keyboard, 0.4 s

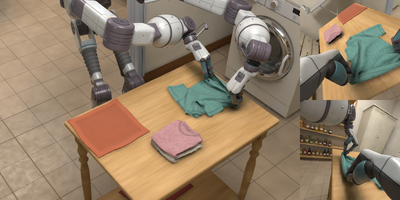R 318 1235 1591, 38 89 -24, 14 -31 -94, 0, tips 20 52 153, 30 63 155, 4 59 153. L 424 1226 1412, 24 95 20, 74 -32 59, 0, tips 21 -51 153, 30 -61 154, 4 -58 153. Base. Camera 2073, 2 66 75, 100 -3 0

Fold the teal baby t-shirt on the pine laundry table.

L> a7 f4 w3 k2 e5 j2
